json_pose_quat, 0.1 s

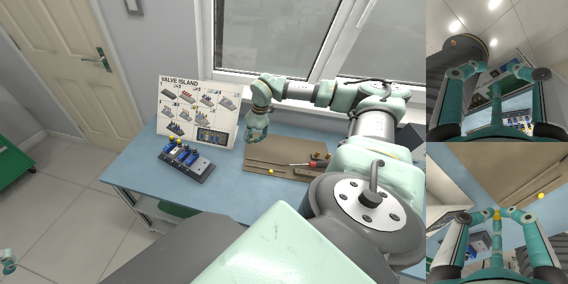R 386 -494 889, 1 0 -100, -88 48 -1, 12, tips 0 -14 147, 12 6 146, -13 8 147. L 391 289 960, -1 1 -100, 86 51 0, 41, tips 0 28 146, 25 -14 147, -25 -15 147. Base. Head -38 46. Camera 88 -50 1394, 55 -43 -72, -61 -79 0
{"right": {"position": [0.386, -0.494, 0.889], "rotation": [0.003, -0.509, 0.861, -0.003], "gripper": 0.012, "thumb": [0.000, -0.014, 0.147], "index": [0.012, 0.006, 0.146], "middle": [-0.013, 0.008, 0.147]}, "left": {"position": [0.391, 0.289, 0.960], "rotation": [0.004, -0.495, -0.869, -0.002], "gripper": 0.041, "thumb": [0.000, 0.028, 0.146], "index": [0.025, -0.014, 0.147], "middle": [-0.025, -0.015, 0.147]}, "base": [0.000, 0.000, 0.000], "head": [-0.658, 0.798]}

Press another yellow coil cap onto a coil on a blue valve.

{"right": {"position": [0.423, -0.438, 0.897], "rotation": [0.004, -0.509, 0.860, -0.002], "gripper": 0.000, "thumb": [0.000, -0.007, 0.144], "index": [0.005, 0.003, 0.143], "middle": [-0.006, 0.001, 0.143]}, "left": {"rotation": [0.003, -0.495, -0.869, -0.001], "gripper": 0.042, "middle": [-0.026, -0.015, 0.147]}, "base": [0.000, 0.000, 0.001]}
